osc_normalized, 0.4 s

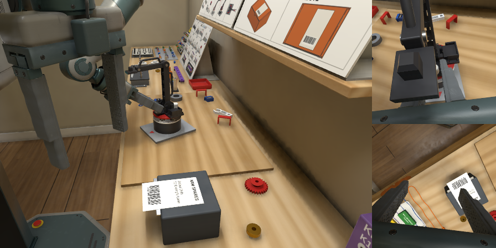R 423 -372 246, 0 0 -100, 59 80 0, 97. L 504 41 106, 70 37 -61, 47 -88 0, 24. Camera 522 -689 433, 9 88 -47, 99 -10 0

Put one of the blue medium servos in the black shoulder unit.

[0.004, 0.001, -0.001, 0.000, 0.000, 0.000, -0.52, -0.196, -0.087, 0.168, -0.009, 0.021, -0.014, 0.63]
